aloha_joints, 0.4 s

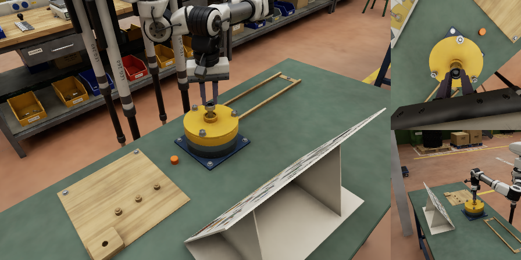R joints -47 97 76 123 77 97 142, 618 -102 164, 1 0 -100, -63 -78 -1, 21. Torso joints 652. Base. Camera 1119 -533 591, -63 46 -63, 64 76 -8
[-0.824, 1.699, 1.330, 2.148, 1.338, 1.702, 2.471, 0.19, 0.652, 0.000, 0.000, 0.000]

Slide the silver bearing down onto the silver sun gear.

[-0.823, 1.676, 1.372, 2.160, 1.378, 1.679, 2.468, 0.19, 0.652, 0.000, 0.000, 0.000]
